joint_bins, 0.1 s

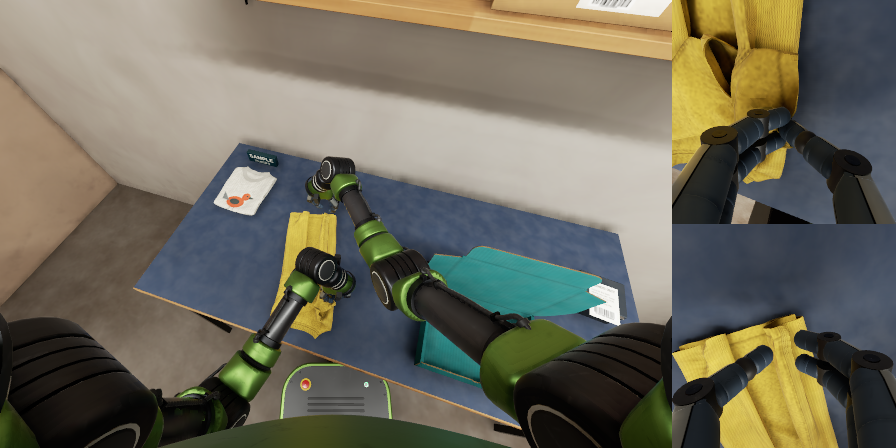R joints -22 34 58 26 -67 117, 668 37 87, 12 -13 -98, -22 -97 10, 18, tips 0 -18 145, 12 17 147, -12 17 146. L joints -32 -8 108 27 -84 120, 363 10 45, 1 14 -99, -4 -99 -14, 0, tips 0 5 146, 12 -3 147, -12 -5 147. Torso joints 689. Base. Head 0 58. Camera 103 0 880, 53 0 -85, 0 -100 0

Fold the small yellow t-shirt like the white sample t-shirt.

128 128 128 128 128 128 36 128 128 128 128 128 128 128 128 128 134 126 131 134 127 123 0 128 128 128 128 128 128 128 128 128 128 128 128 128 128 128
